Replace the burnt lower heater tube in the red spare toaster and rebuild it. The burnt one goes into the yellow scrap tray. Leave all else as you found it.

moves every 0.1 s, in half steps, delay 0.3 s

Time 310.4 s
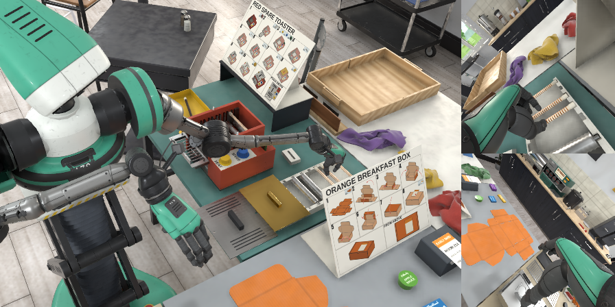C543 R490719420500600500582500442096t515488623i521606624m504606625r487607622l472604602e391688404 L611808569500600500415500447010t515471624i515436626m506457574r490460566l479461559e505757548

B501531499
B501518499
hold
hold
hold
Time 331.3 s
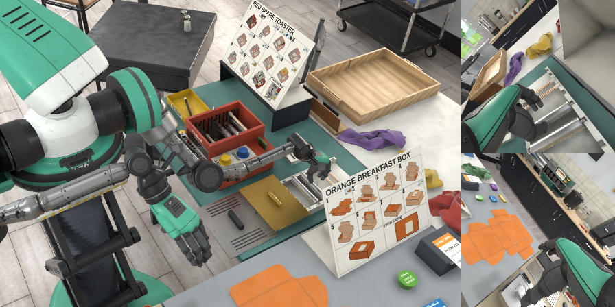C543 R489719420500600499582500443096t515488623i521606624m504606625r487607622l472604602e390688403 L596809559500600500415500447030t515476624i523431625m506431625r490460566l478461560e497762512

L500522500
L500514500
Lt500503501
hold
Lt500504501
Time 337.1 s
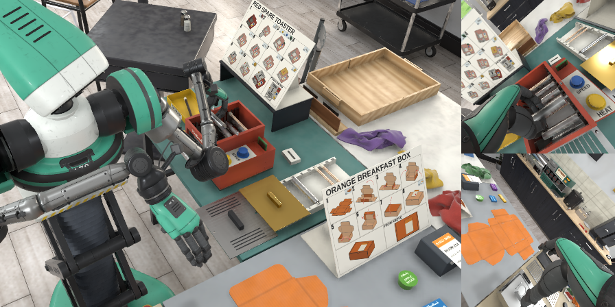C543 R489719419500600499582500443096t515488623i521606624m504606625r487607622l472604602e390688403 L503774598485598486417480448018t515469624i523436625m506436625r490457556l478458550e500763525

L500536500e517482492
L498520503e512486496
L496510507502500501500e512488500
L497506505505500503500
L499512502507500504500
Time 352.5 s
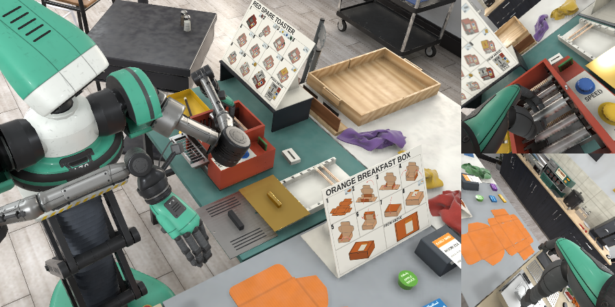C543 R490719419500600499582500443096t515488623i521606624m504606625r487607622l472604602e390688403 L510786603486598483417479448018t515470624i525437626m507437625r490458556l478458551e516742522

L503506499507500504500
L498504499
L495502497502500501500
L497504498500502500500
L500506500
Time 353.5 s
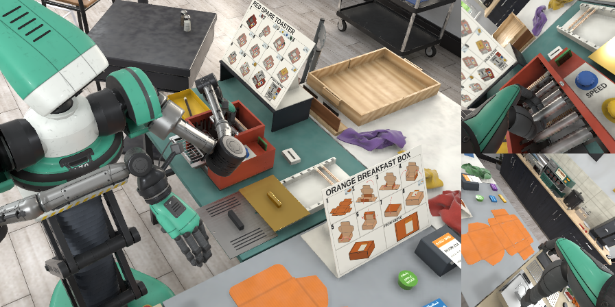C543 R489719420500600499582500443096t515488623i521606624m504606625r487607622l472604602e390688403 L510790603480598492418479447018t515470624i523437626m506437626r490457556l478458551e513745515

L500506500497502498500
L500508500
L499508502497502498500
hold
hold
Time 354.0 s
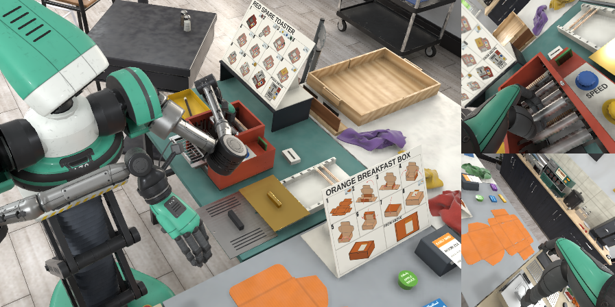C543 R490719420500600499582500443096t515488623i521606624m504606625r487607622l472604602e390688403 L510792603481598490418479447018t515470624i523437626m506437626r490457556l478458551e513744516

hold
L497512498507500485500
L495526497516500472500
L492532495520500468500
L493528496518500471500
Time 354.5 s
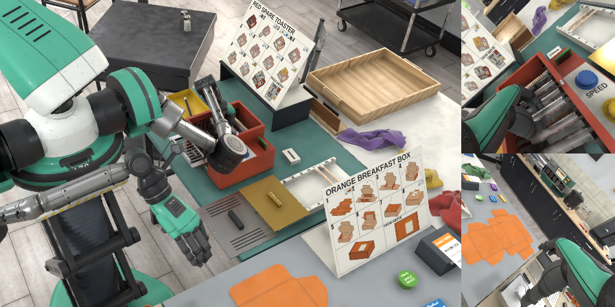C543 R490719419500600499582500443096t515488623i521606624m504606625r487607622l472604602e390688403 L510793603482598490417479447018t515470624i523437626m506437626r490457556l478458551e513744517

L494524498513500480500
L496520500506498490500t502473489i498515494
L498512499
L498504499501500498500
hold
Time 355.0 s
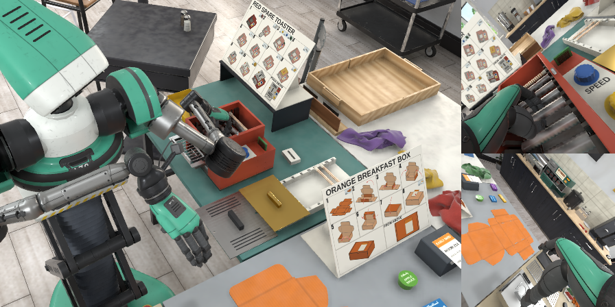C543 R489719419500600499582500443096t515488623i521606624m504606625r487607622l472604602e390688403 L510800603505600503416506447018t515470624i523437626m506437626r490457556l478458551e512745514

L497502501500500500500
hold
Lt501487496i499508497m500507497
Lt500499500i500500501m500501500
Lt500501500i500499500m500499500
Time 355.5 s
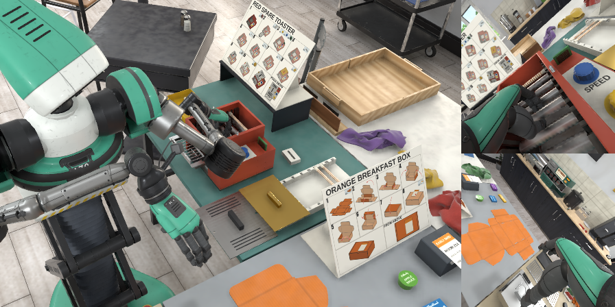C543 R490719420500600499582500443096t515488623i521606624m504606625r487607622l472604602e390688403 L510801603506600504416508446018t514469624i523437625m506437626r490457556l478458551e512745513

Lt500502500i500499500m500499500
L498502499t500503500i500499499m500498500
Lt499504500i500498500m500497500
Lt500507501i500496500m500495500r500501504l500502502
Lt500508501m500495500l501503503
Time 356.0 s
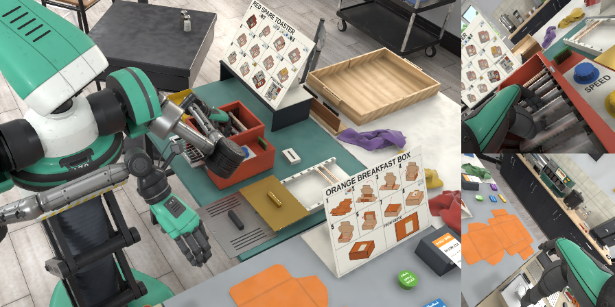C543 R489719419500600499582500443096t515488623i521606624m504606625r487607622l472604602e390688403 L510801603506600504416508446020t515470624i524434626m506435626r490457556l478458551e512745513

Lt500509502r500502507l500501504
Lt500510502i500497500m500496500l500500503
L500504500t500511502r500499503l500500502
Lt500512502i500497500r500500502l500500502
L498502499t500513502m500496501r500500502
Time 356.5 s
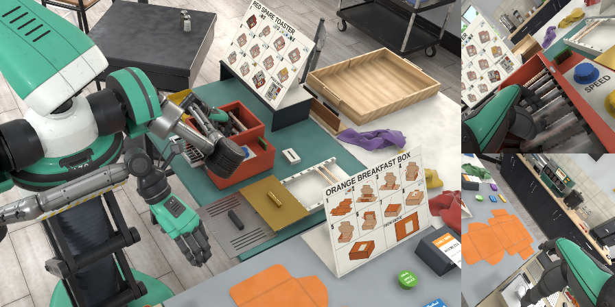C543 R489719419500600499582500443096t515488623i521606624m504606625r487607622l472604602e390688403 L509801603506600504416508446023t515470623i524432625m506432625r490459562l478460555e512745513

L498502499t499513501l500500502
L498502499t499514501r500501501
Lt499514501r500501501l501500502
Lt499514501m500498501
Lt499514502
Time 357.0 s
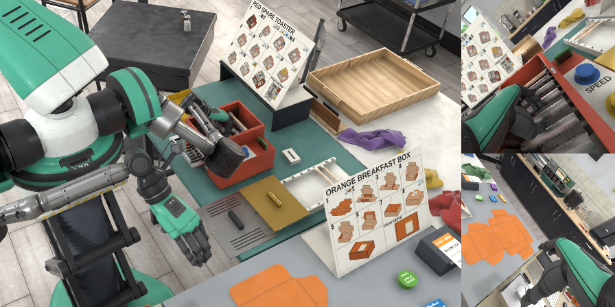C543 R489719420500600499582500443096t515488623i521606624m504606625r487607622l472604602e390688403 L510800603506600504416508446027t515472624i524431625m506430625r490459565l478460558e512745513

Lt499514502
Lt499515502m500498502
Lm500499502
L497502498
L498484496t499516502e506492502
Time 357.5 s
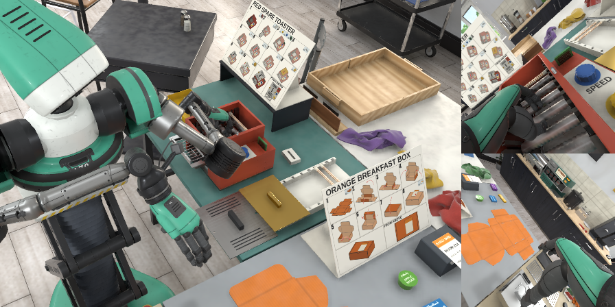C543 R490719420500600499582500443096t515488623i521606624m504606625r487607622l472604602e390688403 L510800603506600504416508446028t515473624i524431625m506430625r490460566l479460559e512745513

L498460496m500498500e507486500
L498432499t499513501i500501500m500500499e507486500
L500414500t500495500i500502500m500506499e506488502
L500422500t501485499i500505500m500507499e507490504
L504440498i500505500
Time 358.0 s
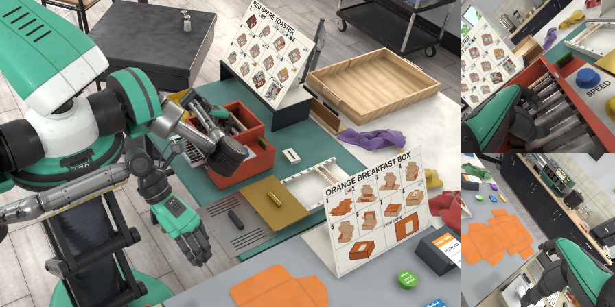C543 R490719420500600499582500443096t515488623i521606624m504606625r487607622l472604602e390688403 L509795603506600504416507446043t514487626i524429625m506429626r490460566l479460559e513743513

L511460498t500488499i500505500m500503500
L520476494t500494499i500501500m500502500
L535486489t501487496i499505499m500506498r500500498l500500499
L556490483499500502500t500496499i500501500m500502500r500499500l500501500
L581494478t500501500i500501500m500499500r500500501
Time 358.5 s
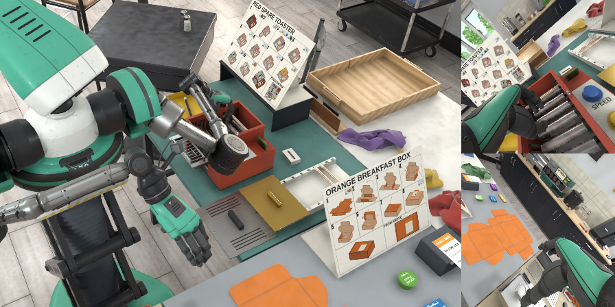C543 R489719420500600499582500443096t515488623i521606624m504606625r487607622l472604602e390688403 L511779602506600504416507446021t515472625i524435625m506437625r490460566l479460559e514741513

L599498471499500502500m500497501
L609500467
L609500467499500502500
L608504469
L608510469
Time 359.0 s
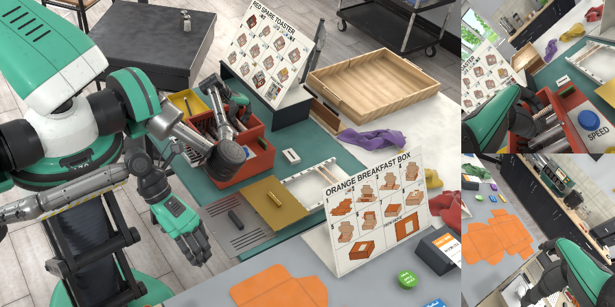C543 R489719420500600499582500443096t515488623i521606624m504606625r487607622l472604602e390688403 L529778597504600503416505446016t515469624i523437625m506438625r490460566l479461559e512739504

L608518469500502500500
L606526468499502502500
L605534470
L602538470e507492507
L598542473500500500500e510496514
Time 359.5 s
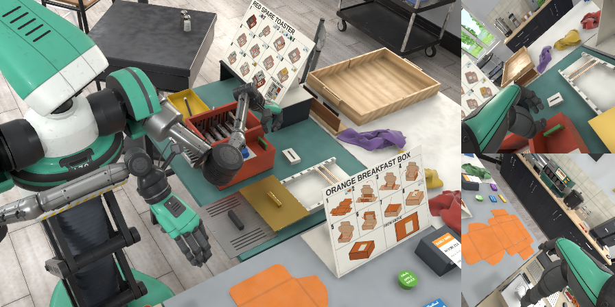C543 R489719420500600499582500443096t515488623i521606624m504606625r487607622l472604602e390688403 L556780589503600502415504447017t515469624i523437625m506437625r490460566l479461559e510736497

L597548471
L595552473499498502500
L595554473
L594554475
L593556474500500500500
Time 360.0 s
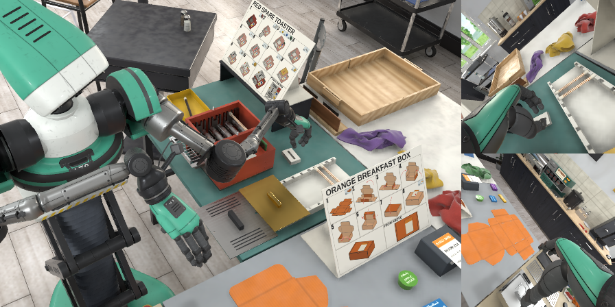C543 R489719420500600499582500443096t515488623i521606624m504606625r487607622l472604602e390688403 L581791581501600501415502447017t515469624i523437625m506437625r490460566l479461559e512735500

L592556475
L585550478498500499500
L554532487498500499500
L521512497
hold
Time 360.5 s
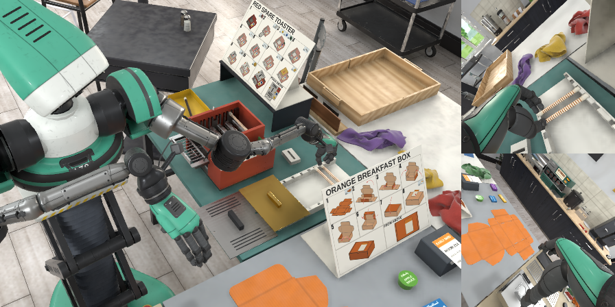C543 R489719419500600499582500443096t515488623i521606624m504606625r487607622l472604602e390688403 L605805574500600501415500447017t515469624i523437625m506437625r490460566l479461559e516738513

hold
hold
R500502500
R500510500e501508498 L500498500e504502493
R500520500e502518497 Le506508487
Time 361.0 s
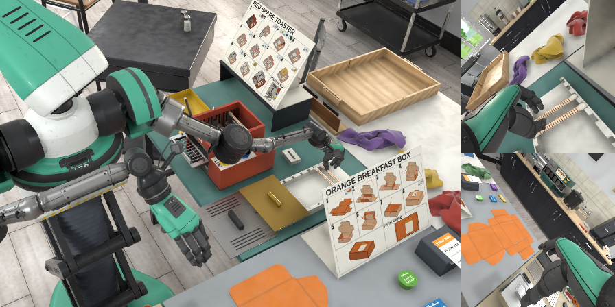C543 R489719419500600499582500443096t515488623i521606624m504606625r487607622l472604602e390688403 L610807573500600500415500447017t515469624i523437625m506437625r490460566l479461559e517739521

R499530497e503530495 Le508516479
R499534497e504536493 Le510522478
R501538498e505540492 Le510526478
R500534500e505540492 Le510526478
R499532502e505536492 Le510524480
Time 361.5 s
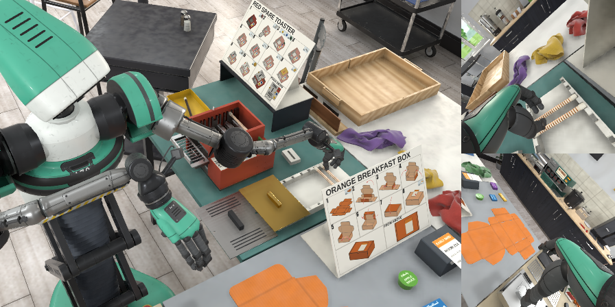C543 R489724419500600499582500443096t515488623i521606624m504606625r487607622l472604602e390691402 L610807573500600500415500447017t515469624i523437625m506437625r490460566l479461559e518740519

R499526502e504530493 L499500502e510520485
R499518502e503520495 Le505514492
hold
hold
L503502499
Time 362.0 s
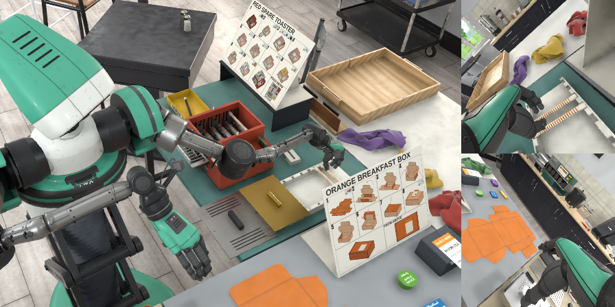C543 R490732419500600499582500443096t515488623i521606624m504606625r487607622l472604602e391701400 L610807573500600500415500447017t515469624i523437625m506437625r490460566l479461559e520746514

L520512494
L535522489
R500500500 L530518491
hold
hold
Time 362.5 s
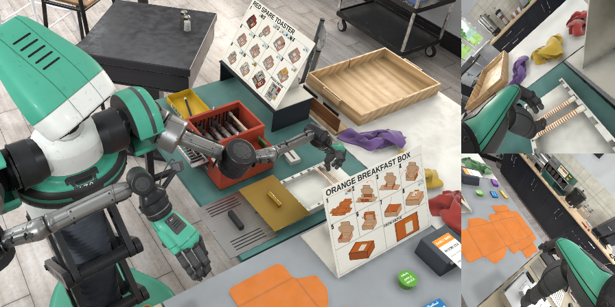C543 R489733419500600499582500443096t515488623i521606624m504606625r487607622l472604602e391702400 L613808572500600500415500447017t515469624i523437625m506437625r490460566l479461559e521747515

hold
L500500500
hold
hold
L498518499
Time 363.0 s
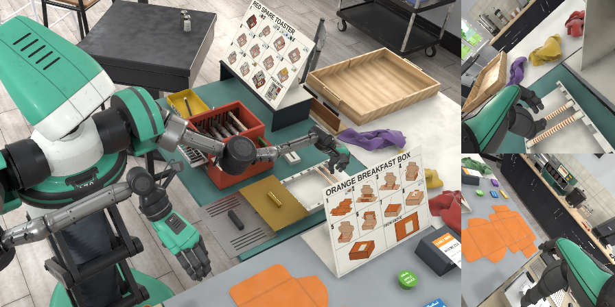C543 R489733419500600499582500443096t515488623i521606624m504606625r487607622l472604602e391702400 L615810572500600500415500447017t515469624i523437625m506437625r490460566l479461559e521748519

L497532498
L497538498
L500532500
L500522500
L500514500
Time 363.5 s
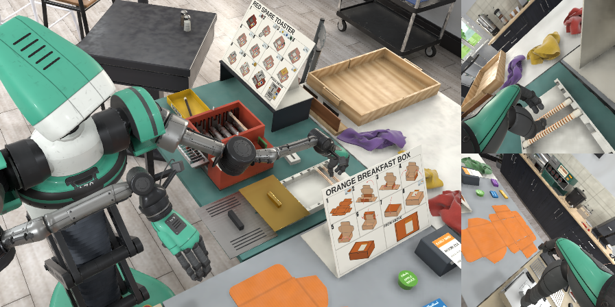C543 R489733419500600499582500443096t515488623i521606624m504606625r487607622l472604602e391702400 L615814571500600500415500447017t515469624i523437625m506437625r490460566l479461559e521749520

hold
hold
hold
Lt500497501i500504500m500505500
L498500499
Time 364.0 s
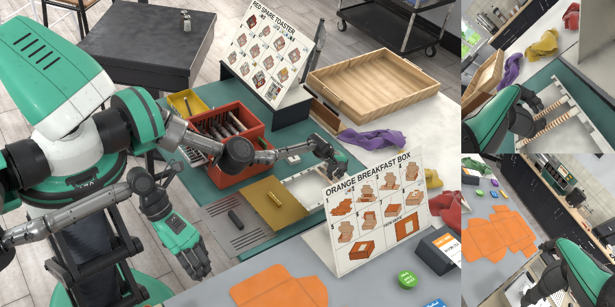C543 R489733419500600499582500443096t515488623i521606624m504606625r487607622l472604602e391702400 L615819571500600500415500447016t515468624i523437625m506437625r490460566l479461559e520751523

Lt500496500i500504500m500505500
Lt500495500i500505500m500505500
Lt500495500m500501500
Lt500499500i500501500m500502499
Lt500494498i499502499m500504498r500500499
Lt501490496i499504498m499506497r500500497l501500498
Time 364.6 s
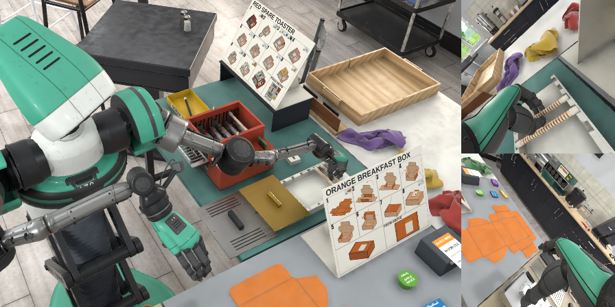C543 R489733419500600499582500443096t515488623i521606624m504606625r487607622l472604602e391702400 L615819571500600500415500447008t515464625i524442626m506442626r490460566l479461559e520751522

Lt501489496i499505498m499507497
Lt501488496i499506498m499508497r500500497l501499497
Lr500500497
Lm500507497r500500497l501500497
Lr500500497l500500498
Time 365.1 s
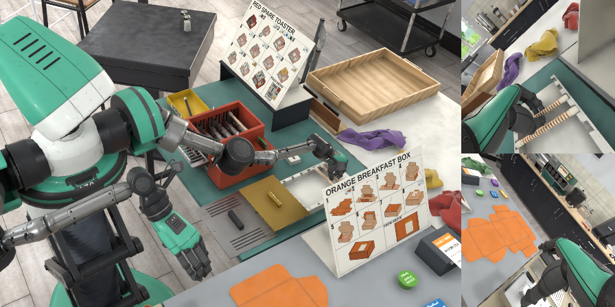C543 R490733419500600499582500443096t515488623i521606624m504606625r487607622l472604602e391702400 L615819571500600500415500447006t515463624i523442625m506443626r490460564l479461557e520751522

hold
Lr500500497l500500498
L498498499
hold
L498498499r499499499l500499499
hold
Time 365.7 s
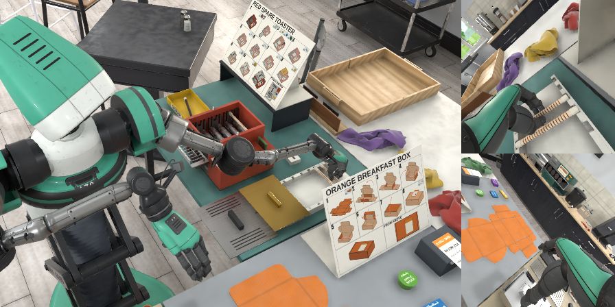C543 R490733419500600499582500443096t515488623i521606624m504606625r487607622l472604602e391702400 L615819571500600500415500447005t515463624i523443625m506443626r491460559l479461554e520751522

hold
L498478499r500499499l500499499
L497462501
L496458502
L491470506499500502500r500498499l500499500
L474472519
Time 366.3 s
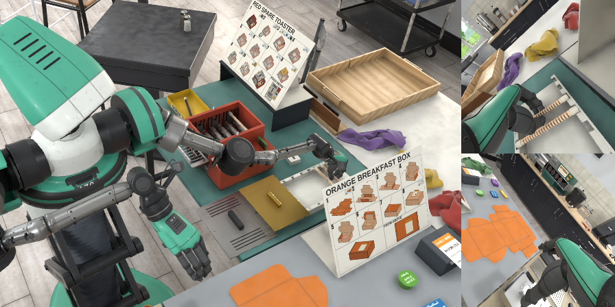C543 R490733420500600499582500443096t515488623i521606624m504606625r487607622l472604602e391702400 L615818571500600500415500447005t515463624i523443625m506443626r490459557l479459552e520751521

L455466533499500502500e503484466
L434456543496502502500
L420450551497502505500
L412446556497500505500
L411446554497500505500
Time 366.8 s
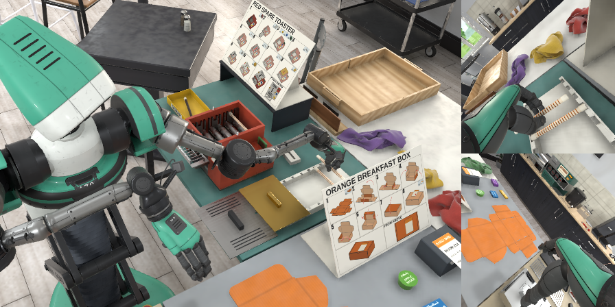C543 R490733420500600499582500443096t515488623i521606624m504606625r487607622l472604602e391702400 L610809575500600500416500447005t515463624i523443625m506443626r490457556l478458551e521748515

L408444551497500505500
L407442545497500505500e505476492
L406442540497500505500e508474495
L405442537497500505500
L405440534496500507500
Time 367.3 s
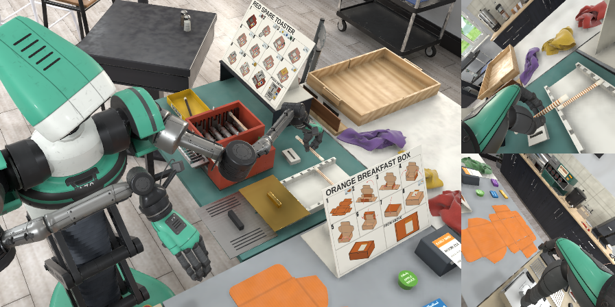C543 R489733419500600499582500443096t515488623i521606624m504606625r487607622l472604602e391702400 L589796587497600497415495447005t515463624i523443625m506443626r490457556l478458551e521744509

L402442535
L400454531495500504500
L396468526494500506500
L391480518
L385486512496500507500
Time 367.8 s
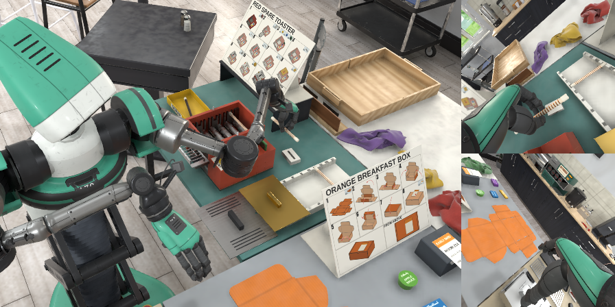C543 R489733419500600499582500443096t515488623i521606624m504606625r487607622l472604602e391702400 L565782596493600494416491447005t515463624i523443625m506443626r490457556l478458551e522738509

L384490507496502507500
L384492504496502507500
L384494499494500506500
L383494494494500506500
L384496488496500507500
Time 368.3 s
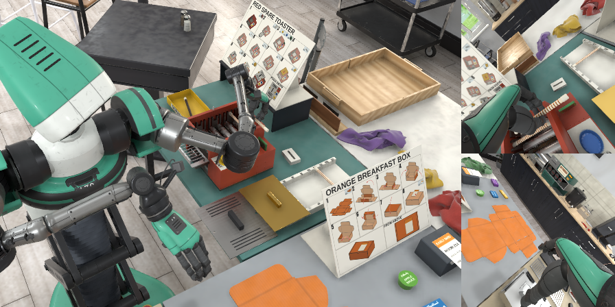C543 R489733419500600499582500443096t515488623i521606624m504606625r487607622l472604602e391702400 L537777600490599491416486448005t515463624i523443625m506443626r490457556l478458551e523737512

L389500484496500507500
L408500484e507476526
L429500485e508468521
L459500493498500503500e505478515
hold
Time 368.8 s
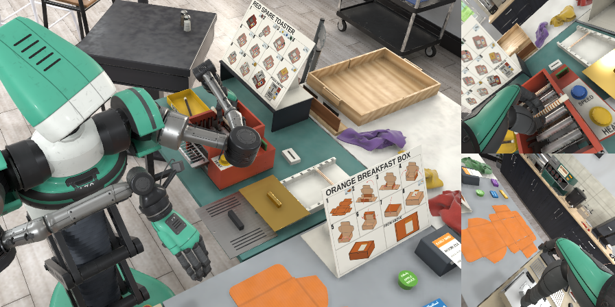C543 R489733419500600499582500443096t515488623i521606624m504606625r487607622l472604602e391702400 L509776598486598488416482448005t515463624i523443625m506443626r490457556l478458551e524738519

hold
L500500500
hold
L498508499495500497500
L498524499488502492500
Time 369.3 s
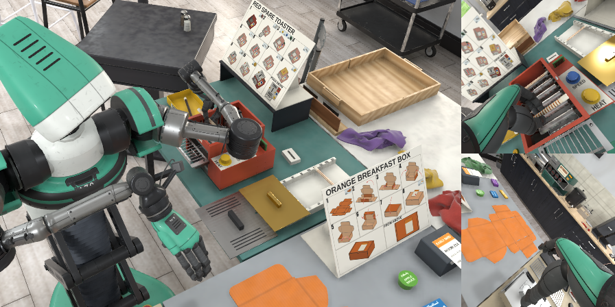C543 R489733419500600499582500443096t515488623i521606624m504606625r487607622l472604602e391702400 L499776596484598486417479449005t515463624i523443625m506443626r490457556l478458551e525733522

L499534502487504491500
L501532503
L499524502
L495514504
L496508507502500501500
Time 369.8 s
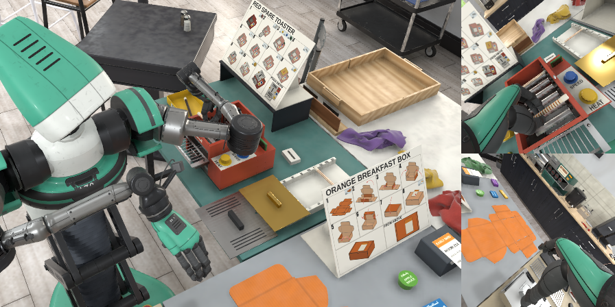C543 R489733419500600499582500443096t515488623i521606624m504606625r487607622l472604602e391702400 L499780595487597480415479451005t515463624i523443625m506443626r490457556l478458551e526732526

L498510503505500503500
L500514500508500505500
L501518498510500506500
L502520497510500506500
L502522497511500505500
